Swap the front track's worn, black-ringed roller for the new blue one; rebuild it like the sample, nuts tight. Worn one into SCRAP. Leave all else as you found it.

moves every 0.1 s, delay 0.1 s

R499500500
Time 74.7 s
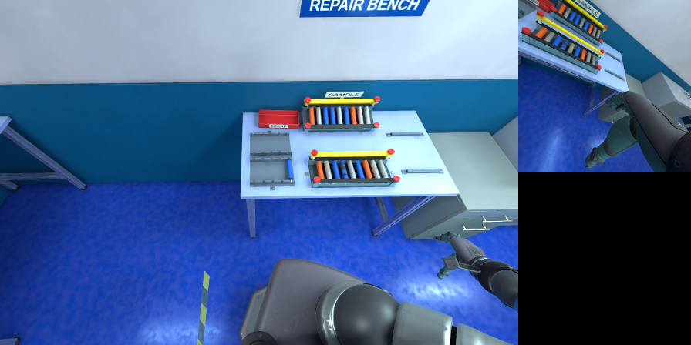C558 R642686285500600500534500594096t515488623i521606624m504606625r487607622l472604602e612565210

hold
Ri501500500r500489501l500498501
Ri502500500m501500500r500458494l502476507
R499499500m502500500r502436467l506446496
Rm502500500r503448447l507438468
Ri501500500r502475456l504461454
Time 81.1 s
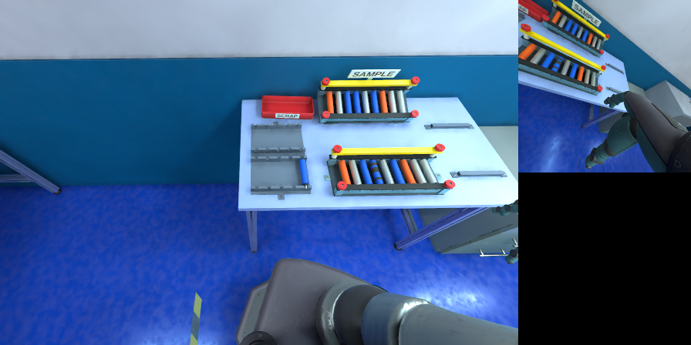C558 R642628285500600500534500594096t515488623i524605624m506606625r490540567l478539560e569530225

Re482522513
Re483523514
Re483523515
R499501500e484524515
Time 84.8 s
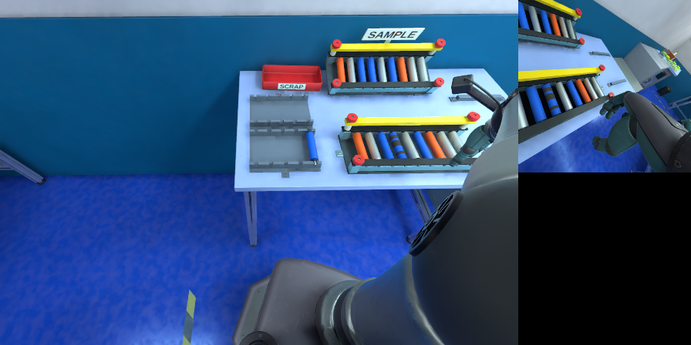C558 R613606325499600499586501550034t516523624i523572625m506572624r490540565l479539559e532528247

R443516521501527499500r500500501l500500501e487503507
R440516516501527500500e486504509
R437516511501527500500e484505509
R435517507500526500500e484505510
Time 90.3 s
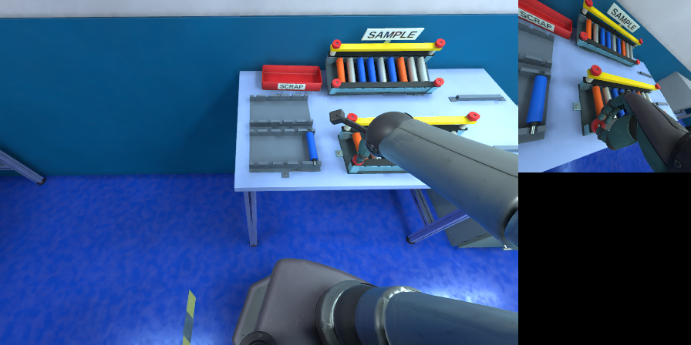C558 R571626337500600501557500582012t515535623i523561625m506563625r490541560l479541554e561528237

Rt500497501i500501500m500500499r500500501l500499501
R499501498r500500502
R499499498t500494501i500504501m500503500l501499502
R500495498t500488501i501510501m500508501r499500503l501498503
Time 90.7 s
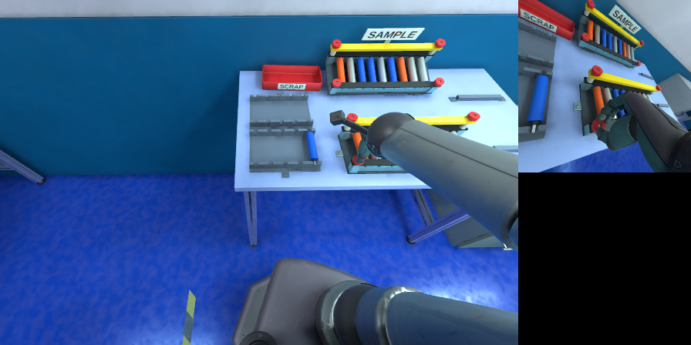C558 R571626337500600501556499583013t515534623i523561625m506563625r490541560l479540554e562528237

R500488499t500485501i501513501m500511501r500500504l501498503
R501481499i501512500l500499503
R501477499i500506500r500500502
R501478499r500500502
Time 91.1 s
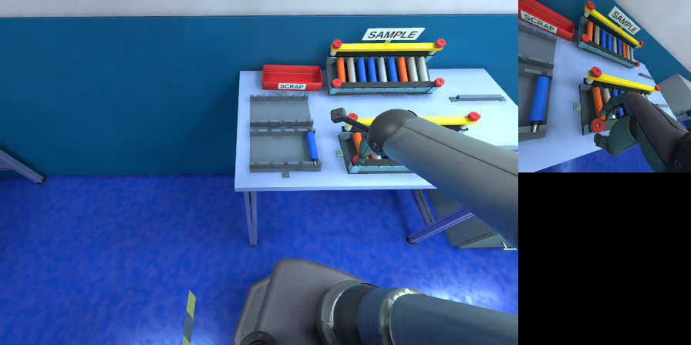C558 R571623337500600500556500583037t515521624i524573626m506573626r490541564l479538557e565529235

R500485499l500500501
R500491500r500499501l500500501
Rr500499501
hold
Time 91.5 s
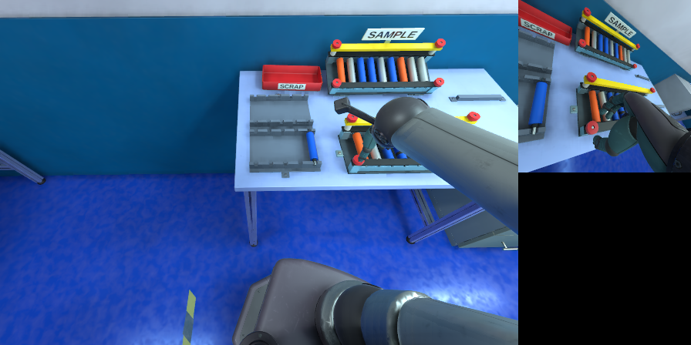C558 R571618337500600500556500583041t515519624i524575626m506575626r490541565l479538559e570530232

hold
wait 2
R501501499500502500500e502500502
R501502499499503501500e503500504
R501503500499506502500e503500506
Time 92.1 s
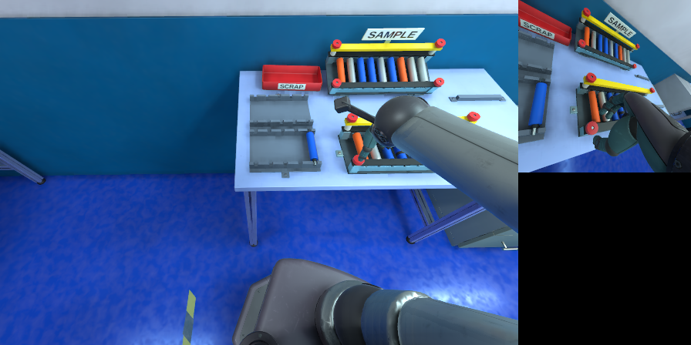C558 R571618337499600500557500582041t515519624i524575626m506575626r490540566l479539559e571530232

R500503500498508503500e503500509
R500504501498510504500e503500511
R500505501497512504500e503499513
R501506501497514505500e502499516
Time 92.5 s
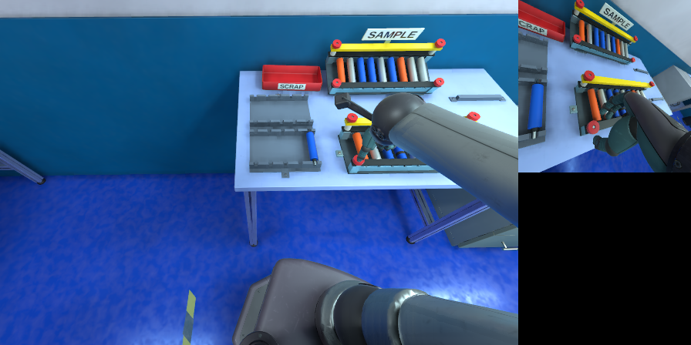C558 R571619337495600498565504576041t515519624i524575626m506575626r490540566l479539559e572530235

R501507500497516504500e502499517
R501507500497518504500e501499519
R500507501496519503500e500499520
R500506501496520502500e498500522
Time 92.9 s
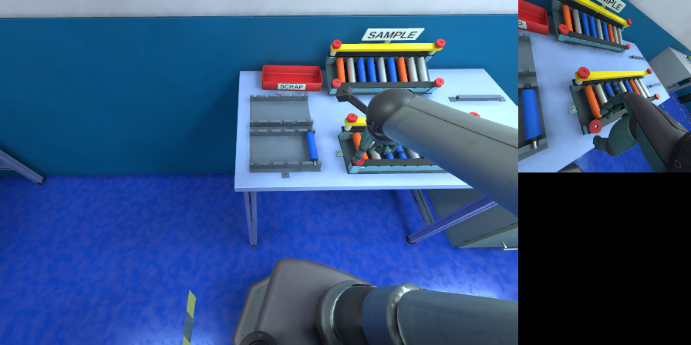C558 R571622337490599496578510562041t515519624i524575626m506575626r490540566l479539559e573530241

R500505500496521501500e496500522
R501504500497522500500e494499521
R501503499498522499500e493499521
R500502499498522498500e492499521
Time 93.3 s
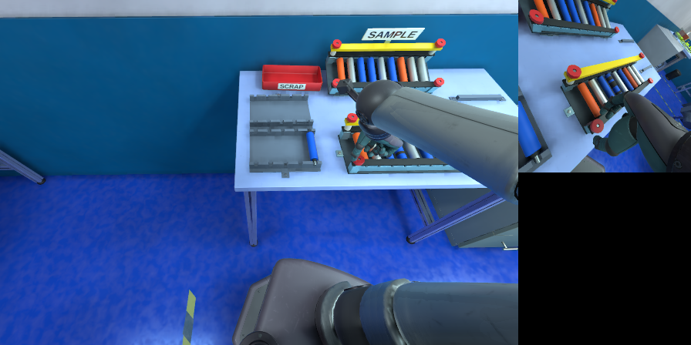C558 R571623337488599495589513544041t515519624i524575626m506575626r490540566l479539559e572530246

R500501499499521497500e491499520
R500499499499520496500e489499519
R500497499500519496500e489500517
R500496499500519495500e489500515
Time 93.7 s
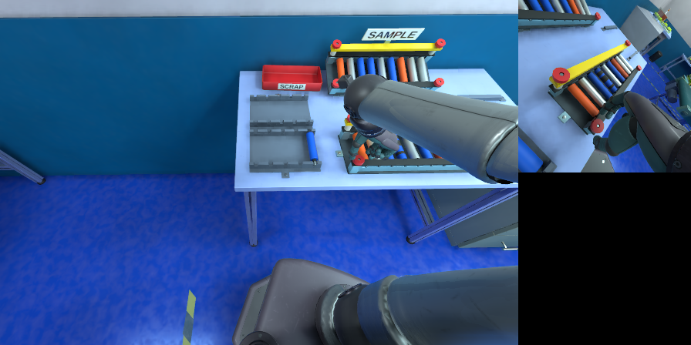C558 R571624337490599496597510523041t515519624i524575626m506575626r490540566l479539559e569530253

R500495498501517495500e489500513
R499495498501516495500e489500512
R499494498501513495500e490499509
R499494498501511495500e491500508
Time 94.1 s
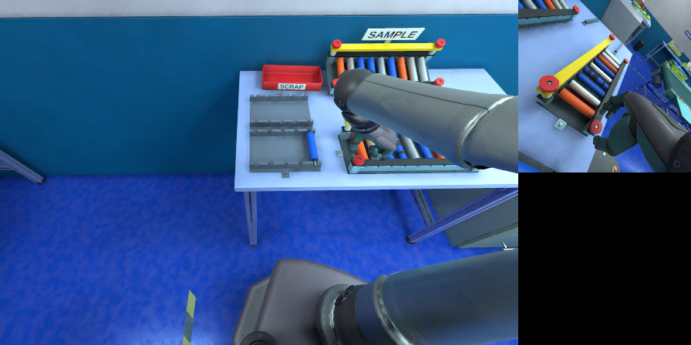C558 R571622337496600498600504502041t515519624i524575626m506575626r490540566l479539559e564529258

R500495499501509496500e493500506
R500496499502507497500e494500505
R500497499501505498500e496500503
hold
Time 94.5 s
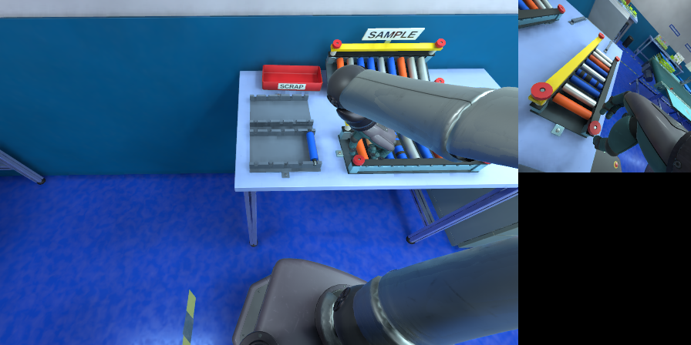C558 R571621337499600500600501494041t515519624i524575626m506575626r490540566l479539559e562529259

hold
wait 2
R501502499
R501506499
R500513499
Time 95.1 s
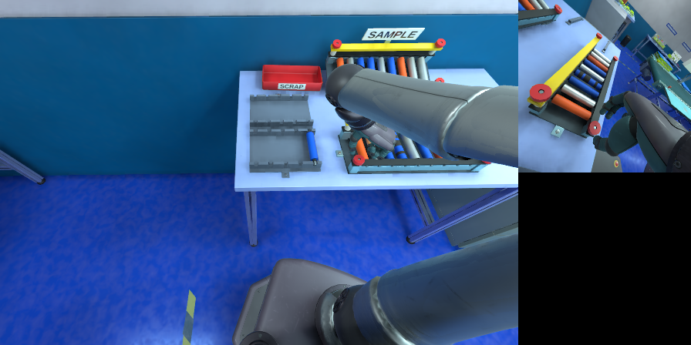C558 R571621337500600500600500493041t515519624i524575626m506575626r490540566l479539559e562529260

R500518499
R500520498501501500500
R500519498
R500513498
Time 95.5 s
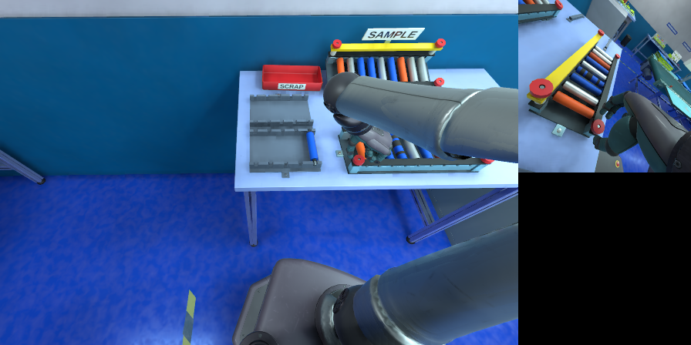C558 R571626337500600500600500492041t515519624i524575626m506575626r490540566l479539559e564530262

hold
R500503499
hold
hold
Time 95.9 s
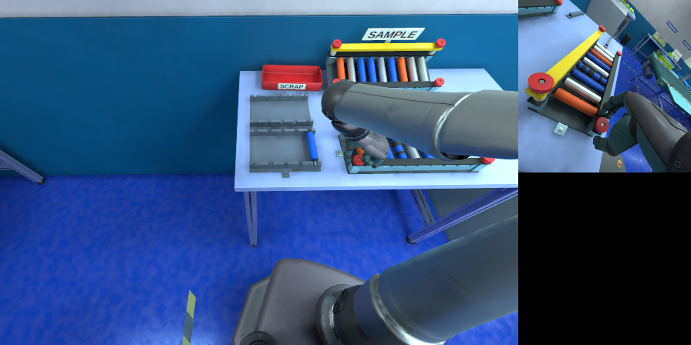C558 R571629337500600500600500492041t515519624i524575626m506575626r490540566l479539559e564531264

hold
Rt500511500i500488500m500489500
Rt501512498i499493499m500494498r500500499l500501500
Rt503530491i498485496m500485495r500500497l500501498
Rt506543479i497477492m499478490l501500497
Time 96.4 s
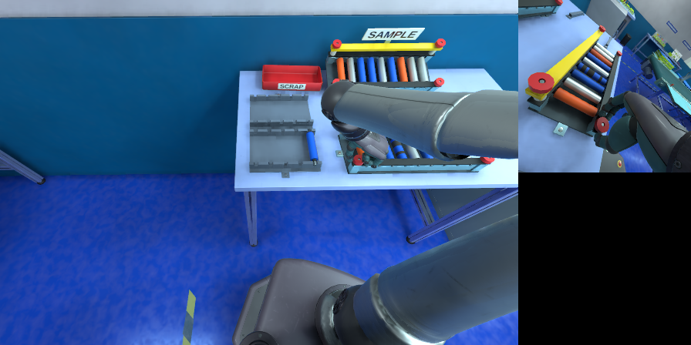C558 R571629337500600500600500492026t515526624i524568626m506568625r490540566l479539559e564531264

Rt506545476i497475491m499476490r500500497l501501497
Rr500500497l501501498
R501498499500497500500r500500497l501501498
R501499499500492500500t505540480i498479492m502482492r500500497l500500498
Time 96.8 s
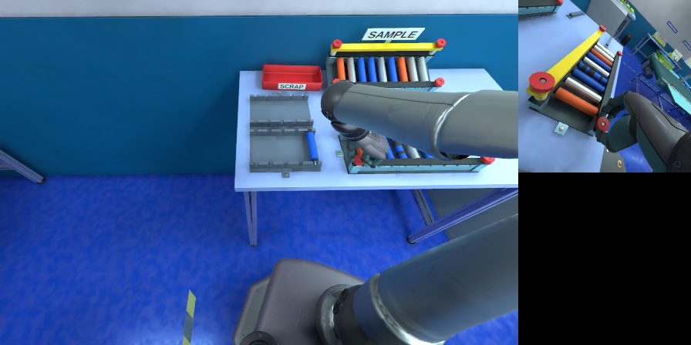C558 R571629337500600501600500492019t516530623i523565625m503564624r490540562l479540556e565531264

R501499499500483500500t503534484i498483494m502485493r500500497l500500498
R501499499500473500500t502528489i498486496m502488495l500500498
R501499499500463500500t501522492i497490497m501491496r500501497l500501498
R501499499500457500500t501518494i498492497m501493497l500501498
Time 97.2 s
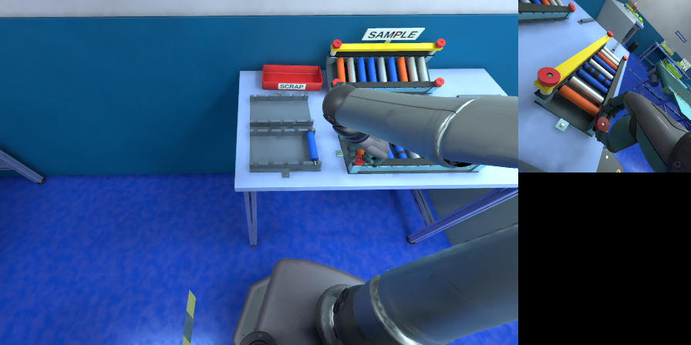C558 R571629337500600500599500511020t515530623i524565625m505565625r491540559l479540553e561529258

R501499499500454500500t500513496i499494498m501495498
R501499499501453500500t500510498i499496499m501496499r499501499l500501499
R500500499501454500500t501515495i499493498m501493497r499502499
R500500499501458499500t502523492i498489497m500489496
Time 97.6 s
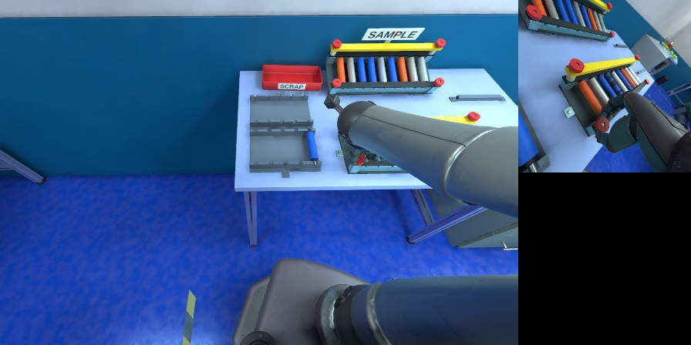C558 R571629337499600500582501557022t515529624i524566625m506566625r490541556l478542551e551527245

R501499499501468499500t502527490i498487496m500487495
R501499500501480499500t503531487i498484495m500484494r500501500
R501499500t503532486i498484494m500484493
hold
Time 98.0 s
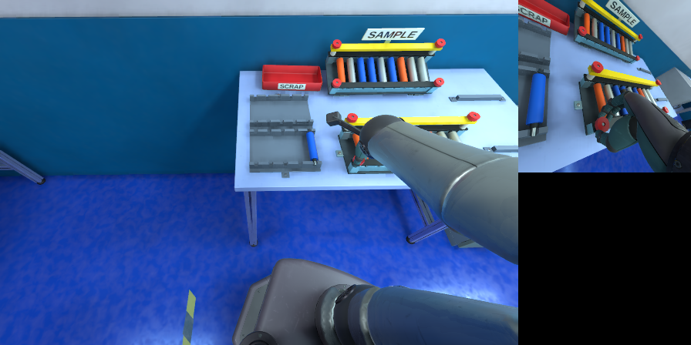C558 R571629337500600500558500581020t515530624i524565625m506566625r490543556l478542551e546527241

Rt503530488i498486495m500486494
Rt503525490i498489496m500488495
Rt502518494i498493498m500491497
Rt501506498i499498499m500497499
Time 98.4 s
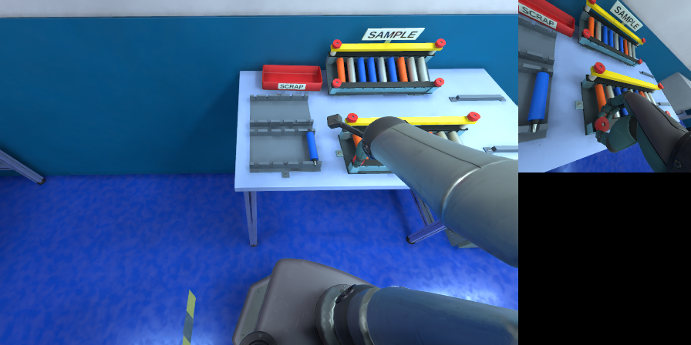C558 R571629337500600500557500582020t514530624i525564625m506566625r490543556l478542551e546527241

Rt500499500i500501500m500501500
Rt500497500i500503500m500503500
Rt500496500i500505500m500505500
Rt501490500i500510500m500510500r500498503l501498502
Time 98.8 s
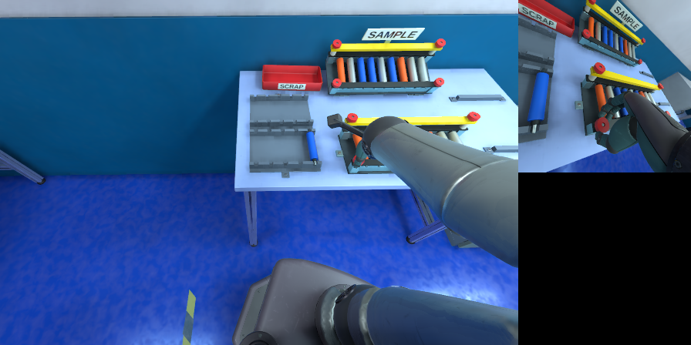C558 R571629337500600500557500582026t514526624i524567625m506568625r490543556l478542551e546527241

Ri500507500m500507500r500498506l500499503
Rt501495500m500503500r500499504l501498506
Rr500500503l500499504
R503500503r500500502
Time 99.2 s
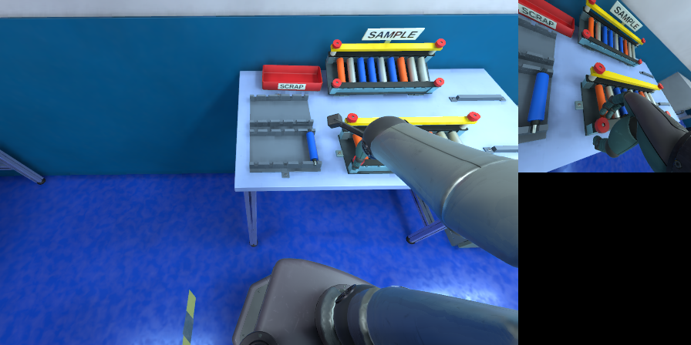C558 R571629337500600500557500582041t515518624i524575625m506575625r490541561l479540556e546527241

R507501506t500500501i499500501l500500502
R515501505r500500502
R522500503r500500502l500500502
R525499507r500500502
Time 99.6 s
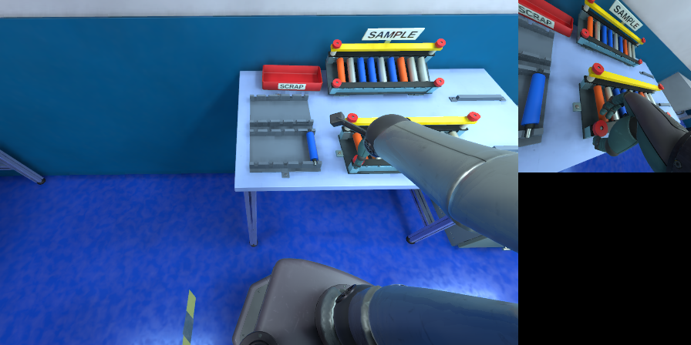C558 R574629339500600500557500582043t515517625i524575626m506575625r490541563l478540558e548526243

R522499515r500500502
R512499524t501505499l501500501
R500499527r500499501e529503520
R485499522t504505499
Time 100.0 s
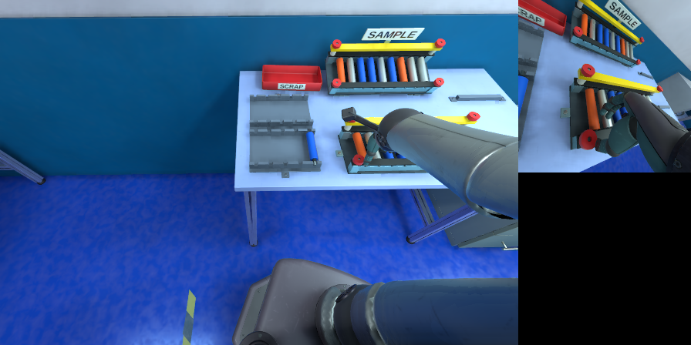C558 R580630344500600499557501582049t508511624i523575626m506575625r490541565l479539559e556527248

R475498513t508511500
R471499499t512506500
R475500484t509499501
R488501474t505495501
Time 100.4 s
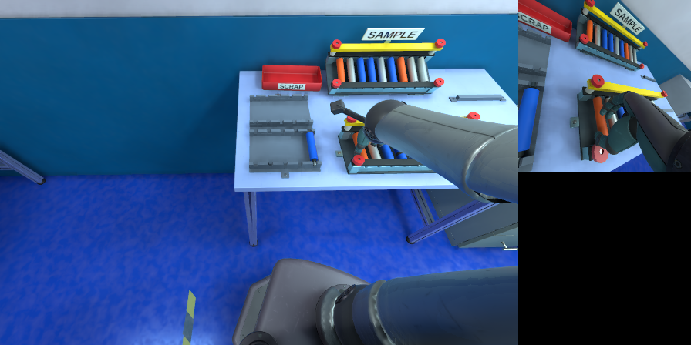C558 R573629346500600500557500582034t519526623i523575626m506575625r490540566l479539560e556527248

R501500472t501494501
R514500478t498494501
R523500487t495494501
R527500501t492498500
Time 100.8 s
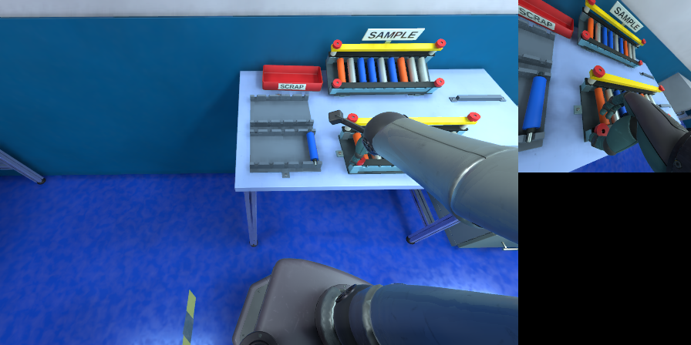C558 R573629340500600500557500582042t523517625i523575626m506575625r490540566l479539560e550526244

R526499512t492502500
R521499514t494505499
R516499510t499508500
R510499503
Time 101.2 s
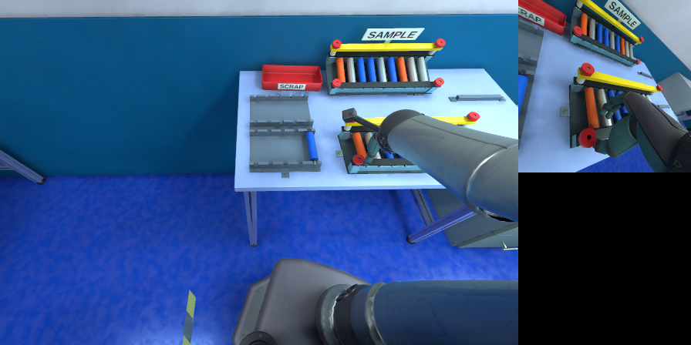C558 R580629342500600500557500582044t513515624i523575626m506575625r490540566l479539560e553527246

Rt501503500
Rt502502500
hold
Rt501499500
hold
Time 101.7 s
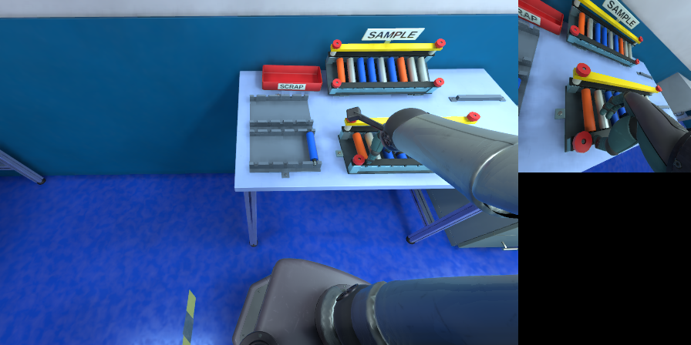C558 R582629342500600500557500582041t515519624i523575626m506575625r490540566l479539560e555527247

hold
hold
R500499500
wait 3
R500495499
R501491499
R509484498500503500500
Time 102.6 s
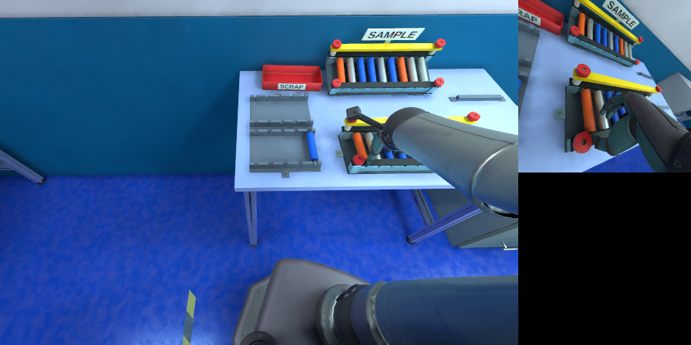C558 R582629343500600500557500582041t515519624i523575626m506575625r490540566l479539560e555527247

R520482498500506500500
R537484497500511500500
R552488496500515500500
R564493495500518500500
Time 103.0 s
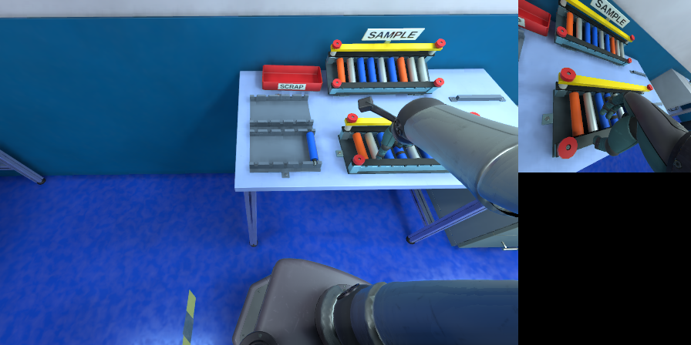C558 R591623342500600500564500577041t515519624i523575626m506575625r490540566l479539560e554527246

R571495495500520500500
R574496494500520500500
R574497494500521500500e533507514
R574497494500521500500e535508515
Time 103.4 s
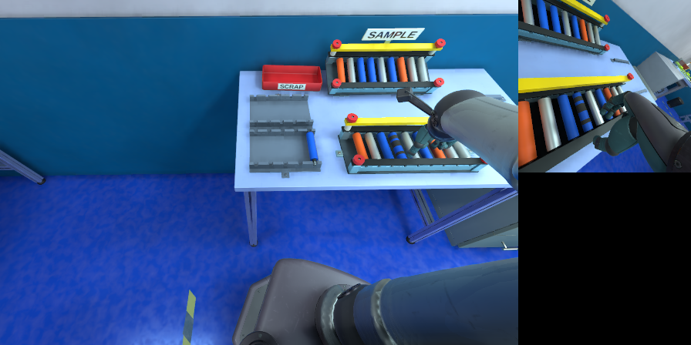C558 R614622341500600500579500561041t515519624i523575626m506575625r490540566l479539560e563528250

R574497494500521500500e536510516
R574497494500521499500e535511517
R573497495500521499500
R572498495500521499500
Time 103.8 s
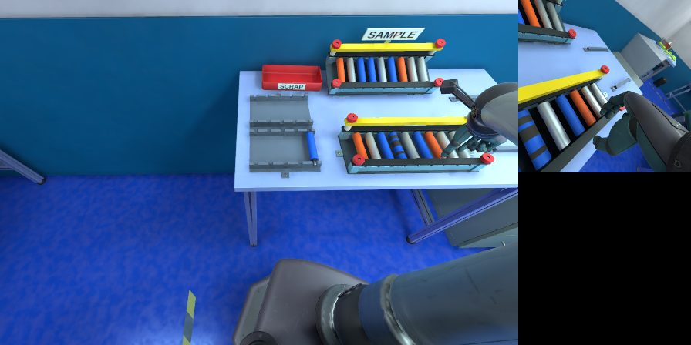C558 R637621339499600500591501541041t515519624i523575626m506575625r490540566l479539560e574532255

R570498495501520499500
R560500495500517499500
R547502496500514499500
R529502497
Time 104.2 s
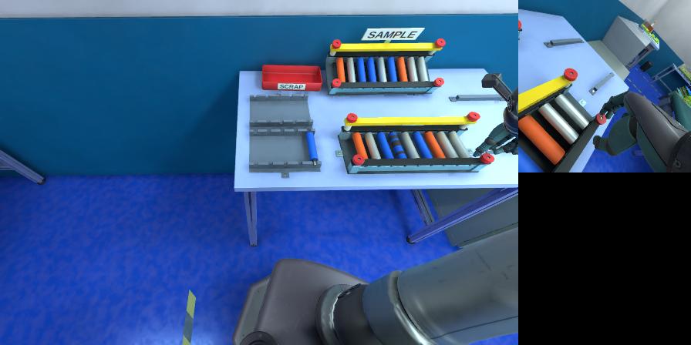C558 R657621338500600500598500522041t515519624i523575626m506575625r490540566l479539560e584537261

hold
hold
hold
hold
hold
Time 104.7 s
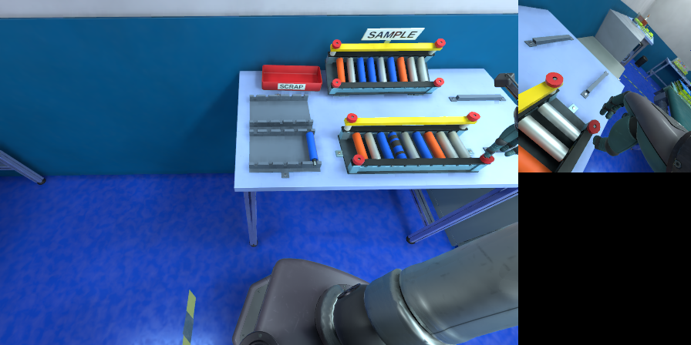C558 R661622338500600500598500518041t515519624i523575626m506575625r490540566l479539560e585538263

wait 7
R499502499
R499505500
R499511500
R499516500501500501500
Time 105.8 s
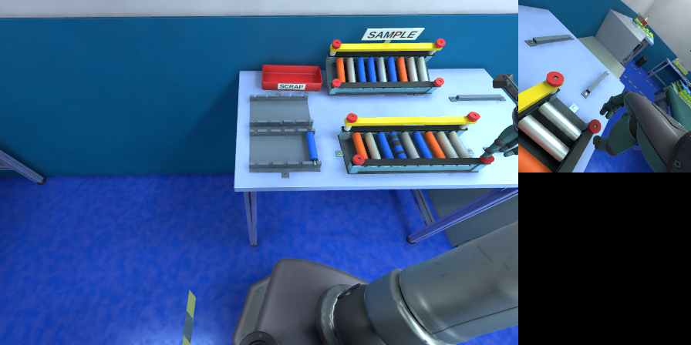C558 R661623338500600500598500518041t515519624i523575626m506575625r490540566l479539560e586538263

R500519500e508505503
R500517500e508505503
R500512500
hold
